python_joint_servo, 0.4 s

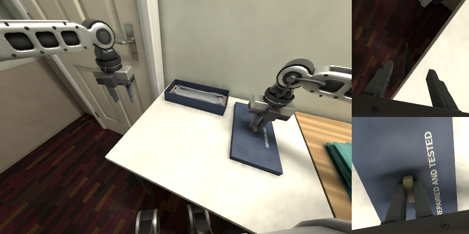R joints 91 76 -95 116 -91 87 -112, 372 -340 34, -1 0 -100, -47 -88 0, 13. L joints 107 31 -106 83 105 -85 40, 506 152 103, 0 0 -100, -18 -98 0, 55. Torso joints 287. Base. Head -6 46. Camera 120 -9 381, 69 -7 -72, -11 -99 0
right.servo_j([1.595, 1.335, -1.660, 2.020, -1.588, 1.517, -1.962])
right.gripper.move(0.013)
left.servo_j([1.862, 0.541, -1.842, 1.456, 1.829, -1.481, 0.693])
left.gripper.move(0.055)
torso.move(0.287)
base.move(0.000, 0.000, 0.000)
head.move(-0.106, 0.802)

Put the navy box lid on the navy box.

right.servo_j([1.676, 1.324, -1.578, 2.011, -1.501, 1.652, -1.948])
right.gripper.move(0.000)
